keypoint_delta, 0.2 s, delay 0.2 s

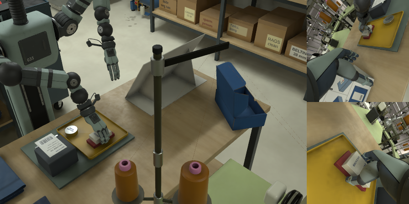R -233 960 1002, 0 100 1, 71 1 -70, 50, tips 13 7 104, 17 70 105, 3 71 105, -10 70 102. L -210 824 1287, 0 100 1, -33 -1 94, 77, tips 12 6 105, 18 -84 105, 3 -84 105, -11 -85 102. Base. Camera 1808, -1 61 79, 100 1 0

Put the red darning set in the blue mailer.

R501486500510500489488499510t500512499i500492500m500496500r500498500 L500500500499500504502500496t500500500i500500500m500500500r500500500 B500500500
